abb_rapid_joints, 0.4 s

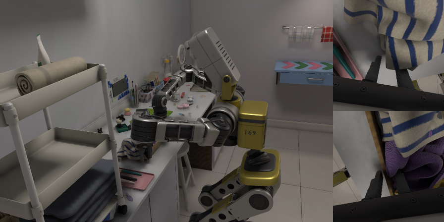R joints 109 19 -109 105 105 -74 -9, 389 -31 791, 0 0 -100, 100 -1 0, 26. L joints 114 46 -115 117 101 -76 33, 388 174 796, 1 0 -100, -54 -84 0, 32. Torso joints 236. Base. Camera -159 1219 1492, 35 -86 -37, -93 -36 -6
T_ROB_R: MoveAbsJ [108.8,19.1,-109.2,104.7,104.5,-73.6,-8.6], vmax, fine, tool0;
T_ROB_R: g_MoveTo 26.5;
T_ROB_L: MoveAbsJ [113.7,45.8,-115.3,117.0,101.1,-75.6,33.4], vmax, fine, tool0;
T_ROB_L: g_MoveTo 32.1;
Set_torso [236.0];
Set_base [0.0,0.0,0.0];

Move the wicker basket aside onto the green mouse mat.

T_ROB_R: MoveAbsJ [108.6,19.1,-109.4,104.8,104.2,-73.3,-8.6], vmax, fine, tool0;
T_ROB_L: MoveAbsJ [111.9,45.4,-116.0,116.8,99.2,-74.1,33.9], vmax, fine, tool0;
T_ROB_L: g_MoveTo 29.1;
